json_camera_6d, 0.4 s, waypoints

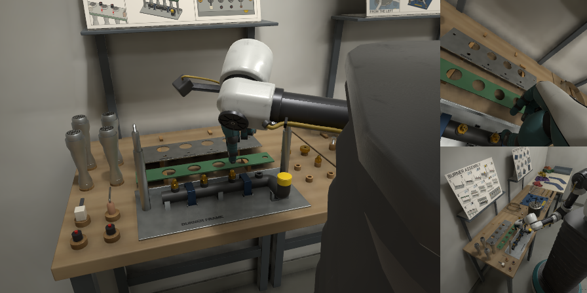R 24 12 663, 2 90 44, -6 -44 90, 14, tips 15 26 124, 15 67 125, 7 43 74, -10 41 66, -21 39 59. Base. Camera 393, -2 -90 -44
{"arm": {"position": [0.024, 0.012, 0.663], "rotation": [-0.998, 0.043, -0.045, -0.060, -0.438, 0.897], "gripper": 0.014, "thumb": [0.015, 0.026, 0.124], "index": [0.015, 0.067, 0.125], "middle": [0.007, 0.043, 0.074], "ring": [-0.010, 0.041, 0.066], "little": [-0.021, 0.039, 0.059]}, "base": [0.000, 0.000, 0.000]}

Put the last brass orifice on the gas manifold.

{"arm": {"position": [0.027, 0.000, 0.692], "rotation": [-0.860, 0.240, -0.451, -0.510, -0.367, 0.778], "gripper": 0.014, "thumb": [0.015, 0.026, 0.124], "index": [0.015, 0.067, 0.125], "middle": [0.007, 0.043, 0.074], "ring": [-0.010, 0.041, 0.066], "little": [-0.021, 0.039, 0.059]}, "base": [0.000, 0.000, 0.000]}
